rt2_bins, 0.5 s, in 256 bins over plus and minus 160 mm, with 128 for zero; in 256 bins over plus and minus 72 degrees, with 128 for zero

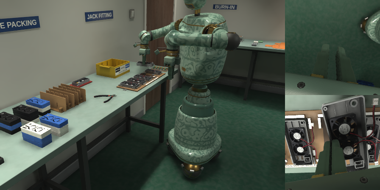R 406 -200 112, 0 -1 -100, -58 -81 0, 1. L 442 410 193, 1 0 -100, -72 -70 -1, 13. Base. Camera 964 1567 607, -27 -88 -38, -96 29 0

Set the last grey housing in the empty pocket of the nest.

0 122 157 108 128 128 111 255 128 128 128 128 128 128 224 128 128 128
